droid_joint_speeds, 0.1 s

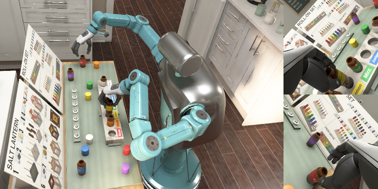R joints 137 74 -101 98 97 -65 4, 585 -386 111, 6 2 -100, 94 34 6, 50, tips 15 14 124, 22 79 125, 4 80 125. L joints 115 29 -66 124 71 -98 70, 488 50 131, 6 -2 -100, -94 35 -7, 27, tips 15 -24 124, 21 -65 125, 4 -66 125. Torso joints 135. Base. Camera 642 880 996, -25 -69 -68, -97 22 13

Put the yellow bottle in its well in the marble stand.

[0.00, 0.01, 0.00, 0.01, 0.00, 0.00, 0.00, 0.48, 0.000, 0.000, 0.000, 0.000, 0.000, 0.000, 0.000, 0.000, 0.000, -0.05, 0.02, -0.03, 0.07, -0.05, 0.01, 0.04, 0.87, 0.000, 0.000, 0.000, 0.000, 0.000, 0.000, 0.000, 0.000, 0.000, 0.001, 0.000, 0.000, 0.00]
